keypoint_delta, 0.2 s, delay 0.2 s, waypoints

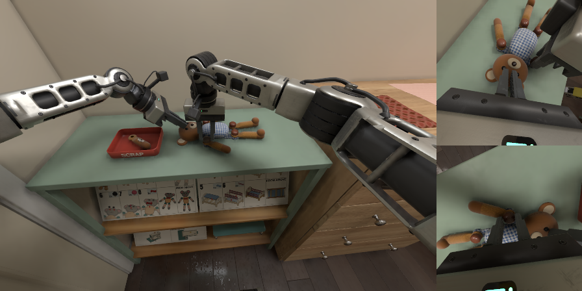R -37 334 411, 0 100 1, -100 0 0, 25. L -121 315 454, 63 74 24, 35 0 -94, 6. Base. Camera 372, 0 68 74, 100 0 0

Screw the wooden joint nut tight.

R499502502479500474521500523 L501511501499502493496502502 B500500500
